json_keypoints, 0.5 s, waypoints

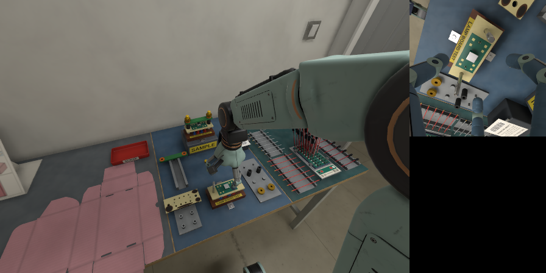R 362 -10 124, 1 0 -100, 100 1 1, 87, tips 0 -52 147, 44 25 147, -45 26 146. Base. Camera 61 181 611, 70 -26 -66, -34 -94 0
{"arm": {"points": [360.6, -10.4, 244.5, 308.5, -10.8, 123.9, 415.4, -9.6, 125.1], "thumb": [0.0, -51.8, 147.0], "index": [44.2, 25.4, 146.5], "middle": [-44.6, 25.7, 146.3]}, "base": [0.0, 0.0, 0.000]}

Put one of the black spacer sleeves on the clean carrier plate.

{"arm": {"points": [370.0, -47.5, 270.1, 317.3, -47.8, 149.7, 424.4, -46.6, 150.5], "thumb": [0.0, -51.6, 147.0], "index": [44.5, 25.4, 146.6], "middle": [-45.3, 25.6, 146.2]}, "base": [-0.1, 0.1, 0.000]}
